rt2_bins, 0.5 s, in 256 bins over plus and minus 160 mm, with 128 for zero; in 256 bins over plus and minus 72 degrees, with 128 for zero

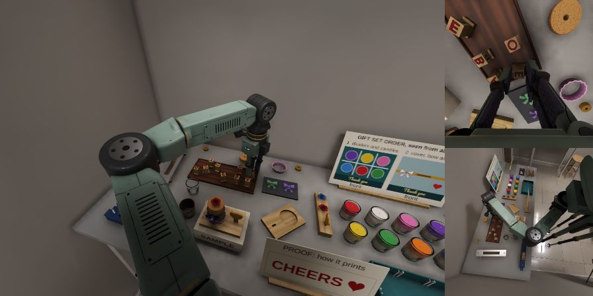R 733 85 53, 0 0 -100, 92 -40 0, 24. Base. Camera 237 28 540, 74 26 -62, 33 -94 0

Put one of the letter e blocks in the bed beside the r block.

0 128 128 125 128 128 128 221 128 128 128
